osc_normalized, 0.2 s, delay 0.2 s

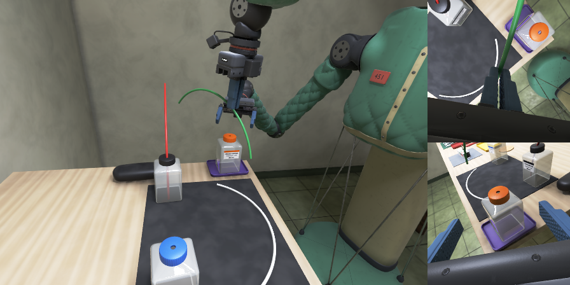R 629 -177 141, 53 78 -34, 83 -56 0, 110. L 724 -12 260, 6 -7 -100, -92 -38 -3, 5. Camera 982 494 420, -34 -83 -43, -93 36 5

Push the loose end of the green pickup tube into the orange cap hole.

[0.003, 0.001, -0.002, 0.000, 0.000, 0.000, -1.00, -0.050, -0.211, 0.047, -0.118, -0.048, 0.038, 1.00]
